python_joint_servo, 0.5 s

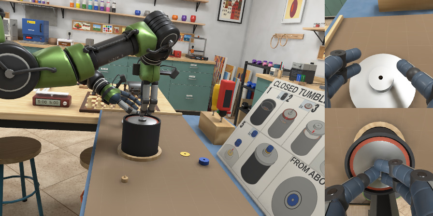R joints -15 23 91 39 -99 116, 576 -17 140, 0 0 -100, 0 -100 0, 0, tips 0 -7 145, 12 2 144, -12 8 147. L joints 12 -6 99 54 -62 32, 608 230 73, 88 4 -48, -6 -98 -20, 48, tips 0 33 146, 12 -32 146, -12 -32 146. Torso joints 669. Camera 385 -754 354, 30 92 -26, 95 -28 11
right.servo_j([-0.262, 0.402, 1.583, 0.682, -1.726, 2.031])
right.gripper.move(0.000)
right.move_thumb(0.000, -0.007, 0.145)
right.move_index(0.012, 0.002, 0.144)
right.move_middle(-0.012, 0.008, 0.147)
left.servo_j([0.202, -0.110, 1.734, 0.941, -1.074, 0.562])
left.gripper.move(0.048)
left.move_thumb(0.000, 0.033, 0.146)
left.move_index(0.012, -0.032, 0.146)
left.move_middle(-0.012, -0.032, 0.146)
torso.move(0.669)

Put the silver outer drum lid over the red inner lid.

right.servo_j([-0.262, 0.402, 1.591, 0.684, -1.729, 2.035])
right.move_index(0.012, 0.003, 0.144)
left.servo_j([0.200, -0.103, 1.656, 0.975, -1.031, 0.495])
left.move_index(0.012, -0.032, 0.147)
left.move_middle(-0.012, -0.032, 0.147)
